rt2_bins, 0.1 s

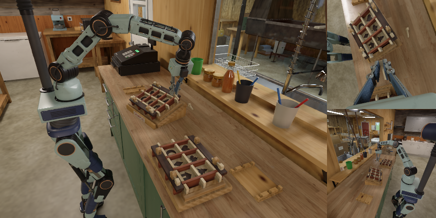R 526 -276 227, 0 34 -94, 100 0 0, 13. Base. Camera 86 -1116 650, 36 79 -49, 91 -40 2

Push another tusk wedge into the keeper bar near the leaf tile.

0 128 128 128 128 128 128 244 128 115 128
